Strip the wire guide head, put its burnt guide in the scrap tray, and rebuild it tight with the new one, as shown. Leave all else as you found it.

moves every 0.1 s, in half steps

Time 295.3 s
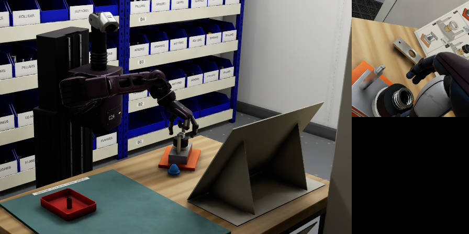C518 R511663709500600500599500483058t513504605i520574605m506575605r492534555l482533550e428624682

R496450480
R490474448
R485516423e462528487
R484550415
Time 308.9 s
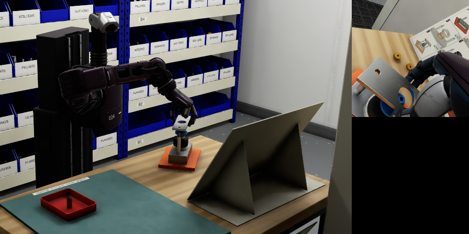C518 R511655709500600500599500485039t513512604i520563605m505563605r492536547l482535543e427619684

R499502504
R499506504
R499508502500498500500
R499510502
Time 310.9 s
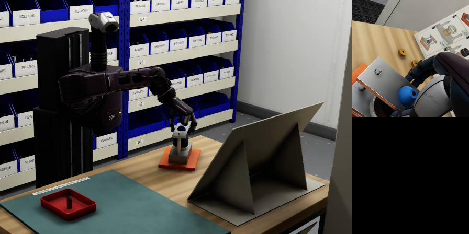C518 R511662709500600500599500486044t513509605i520566605m505566606r492536547l482535543e427622683

Rt500495500m500507500r500499504l500500503
Rt500498500i500504500r500499503l500499502
Rt500501500r500498505l501498504
Rr500500503l500499503
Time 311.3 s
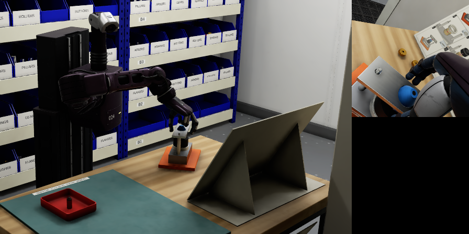C518 R511662709500600500599500486054t512505605i520572605m505573606r492535551l482534546e427622682

Rr500501503
R499484502r500500502l500500501
R499456502l500500501
R501428503r500499502l501499502
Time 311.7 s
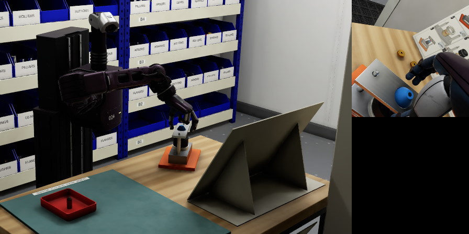C518 R511658709500600500599500486053t512506605i520572605m505573606r492534554l482533548e427621683

R505408504m500499500e506460519
R526426504500502500500e522458522
R556470502
R578518499
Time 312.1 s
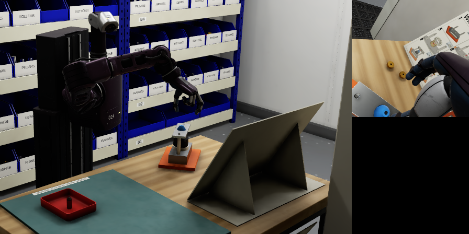C518 R516645709500600501599500485053t512506605i520572605m505572606r492534556l482532550e432614687

R585552499
R582568500
R580572499498502499500
R580570499e570522519
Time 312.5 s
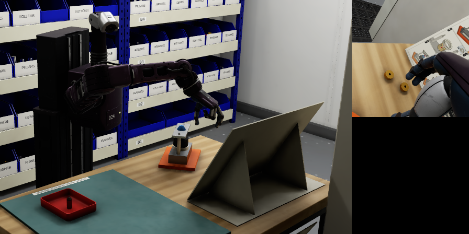C518 R533657709499600500599501484053t512506605i520572605m505572606r492534556l482532550e447617690

R580570501e569526521
R575570502e567534520
R567562501e561534520
R559554501e552532522
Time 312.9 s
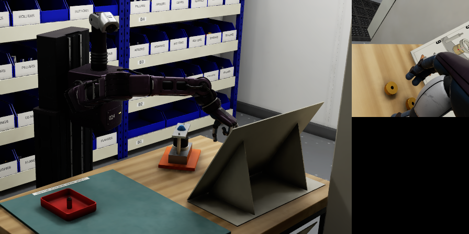C518 R549671709499600500599501484053t512506605i520572605m505572606r492534556l482532550e461623695

R551544500
R534532501
hold
R501502503
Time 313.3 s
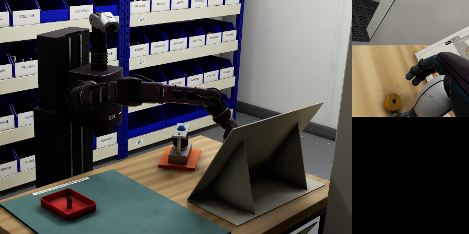C518 R557678709499600500599501484053t512506605i520572605m505572606r492534556l482532550e468628698

hold
hold
R499522502t500505500i500496500m500495500
R499542502
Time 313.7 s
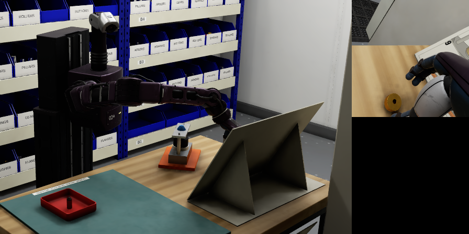C518 R557679709500600500599500484051t513507605i520571605m505571606r492534556l482532550e468628698

R497546501i500496500m500495500
R499530502t500504500i500495500m500494500
R497516503t500504500i500495500m500494500
R499504502t500504500i500495500m500494500
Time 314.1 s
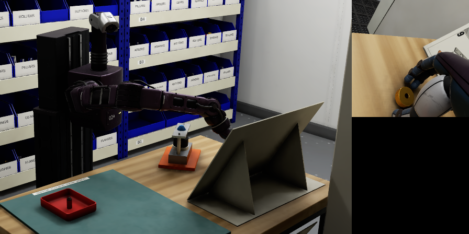C518 R556686709500600500599500484039t513513605i520565606m505563606r492534556l482532550e468632697

Rt500504500i500495500m500494500
Rt500504500i500494500m500494500
Rt500504500i500494500m500494500
Rt500505500i500494500m500494500
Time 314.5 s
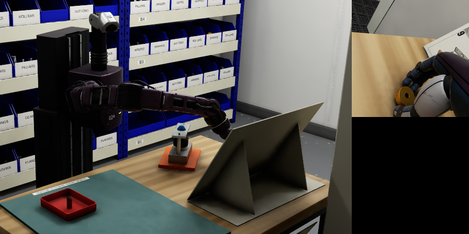C518 R557686709500600500599500484027t513517605i520558606m505556606r492534556l482532550e469632697

Rt500505500i500494500m500494500
Rt500505500i500494500m500494500
Rt500500499i500494500m500499499
Rt500506499i500498499m500496498
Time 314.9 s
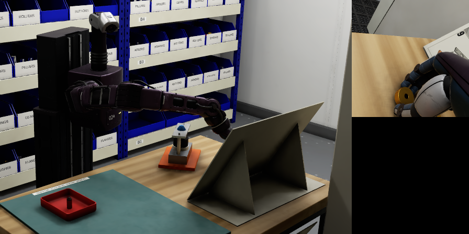C518 R557686709500600500599500484021t513519605i520553606m505552607r492534556l482532550e469632697

Rt501513497i499496498m500494497r500500498l500501498
Rt501518496i499495498m500492497l500500498
Ri499494498r500500497l501500498
Ri499492498l501500498
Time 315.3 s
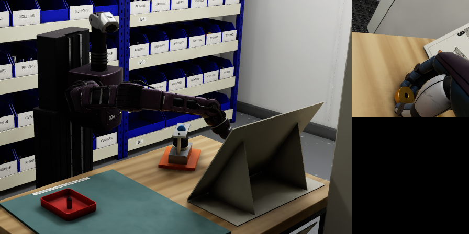C518 R556686709500600500599500484019t513521605i520553606m505552606r492534553l483533548e469632697

Rr500500498
R499494504r500500498l500500498
R494476504500494500500
R487454506501482498500m500492496r500500498l500500498e482482492
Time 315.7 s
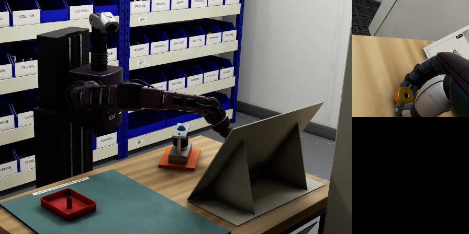C518 R556683709500600500599500487019t513521605i521553606m505552606r492534551l483533546e468631697

R469434511500462500500t501513497i498494498m500493497r500500498
R448426518500446500500r500500498l500501498
R429428525500436500500t501514496r499500498
R417438529500434500500t501516496i499493498m499492497r499501498
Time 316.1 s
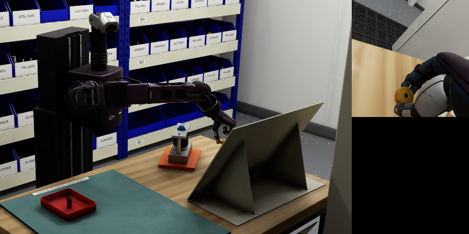C518 R544669712501600500597499525019t513521605i520553606m505551606r492534549l482534544e459628691

R411442532500434500500t501518495i499492497l500501499
R411442532499434502500i499491497m499491496r500501499e451496477
R413442532499434502500m500491496r500501499e461494485
R416444531499432502500e470498488
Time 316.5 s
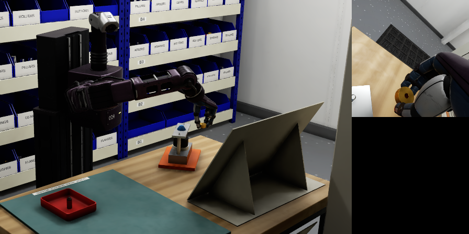C518 R527658718501600499575500566019t513521605i520553605m505551606r492535547l482535543e448628686

R423456527501434503500e479498493
R433472524501440503500e482492496
R452496518501462503500e482496496
R468514513
